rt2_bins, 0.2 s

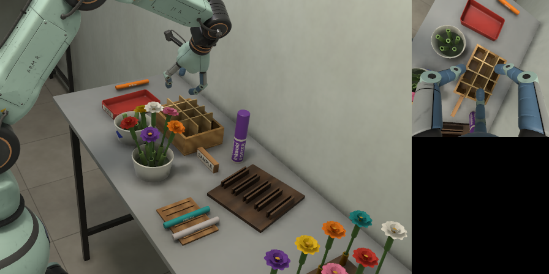R 518 4 990, 6 45 -89, 97 -22 -5, 60, tips 0 -38 147, 32 19 147, -33 19 147. Base. Camera -301 -831 1600, 62 55 -56, 70 -71 8

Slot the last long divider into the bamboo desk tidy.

1 128 128 128 128 128 128 147 128 128 128 128 128 128 128 128 128 128 128 128
